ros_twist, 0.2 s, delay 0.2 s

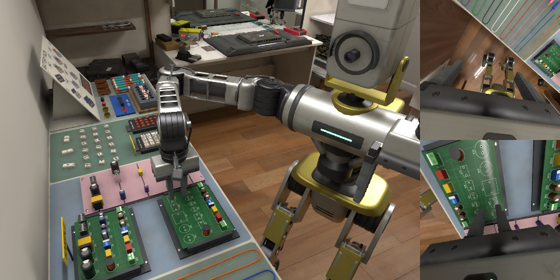R 367 -282 70, 0 0 -100, 91 -42 0, 24. L 361 180 327, 0 0 -100, 0 -100 0, 110. Base. Camera 742 162 639, -62 -54 -57, -66 75 0

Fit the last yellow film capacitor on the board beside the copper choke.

right_twist: {linear: {x: -0.027, y: -0.221, z: -0.023}, angular: {x: 0.00, y: 0.00, z: 0.00}}
right_gripper: {position: 0.024}
left_twist: {linear: {x: 0.000, y: 0.000, z: 0.000}, angular: {x: 0.00, y: 0.00, z: 0.00}}
left_gripper: {position: 0.110}
cmd_vel: {linear: {x: 0.000, y: 0.000}, angular: {z: 0.00}}
